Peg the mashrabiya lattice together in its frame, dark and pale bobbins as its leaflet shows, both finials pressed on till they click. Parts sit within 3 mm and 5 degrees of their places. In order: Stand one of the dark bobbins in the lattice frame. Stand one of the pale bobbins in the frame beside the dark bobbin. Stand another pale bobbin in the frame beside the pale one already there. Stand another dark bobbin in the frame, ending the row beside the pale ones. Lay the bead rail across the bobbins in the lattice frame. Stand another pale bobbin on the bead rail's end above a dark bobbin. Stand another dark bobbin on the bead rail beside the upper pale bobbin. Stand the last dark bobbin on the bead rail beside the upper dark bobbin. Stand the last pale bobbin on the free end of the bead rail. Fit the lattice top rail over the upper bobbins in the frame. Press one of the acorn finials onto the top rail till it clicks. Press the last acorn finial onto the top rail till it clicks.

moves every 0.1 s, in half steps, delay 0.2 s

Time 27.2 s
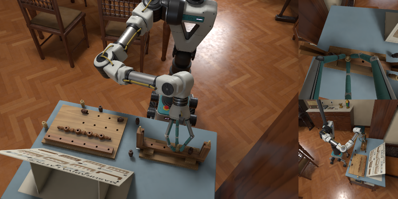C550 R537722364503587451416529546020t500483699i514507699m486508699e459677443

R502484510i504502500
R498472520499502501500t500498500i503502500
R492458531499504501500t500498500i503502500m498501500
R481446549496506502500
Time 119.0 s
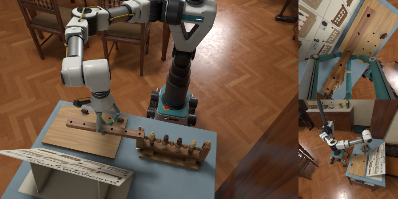C550 R466694372499600500520500598017t500470699i507505697m496505697e440632456

R632450498e557472460
R633454497
R633460497
R634464495
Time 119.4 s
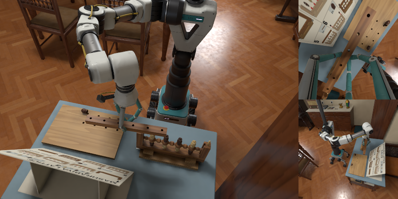C550 R490684371500600500520500598017t500470699i507505697m496505697e451626448

R636476497t500528491i498483496m504480494
R633490497
R624506497
R612524499
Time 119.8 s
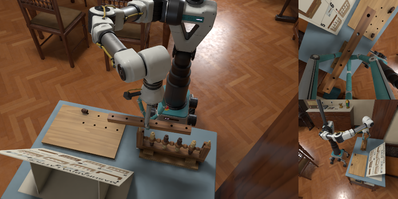C550 R508679370500600500520500598017t500470699i507505697m496505697e461623443

R589536499
R562540498
R537534499
R518522501
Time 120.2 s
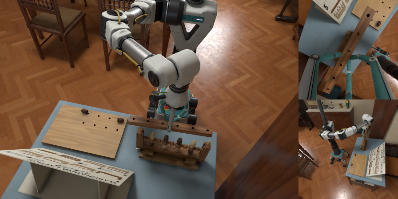C550 R528683369500600500520500598017t500470699i507505697m496505697e473625436

R509512503
hold
hold
hold
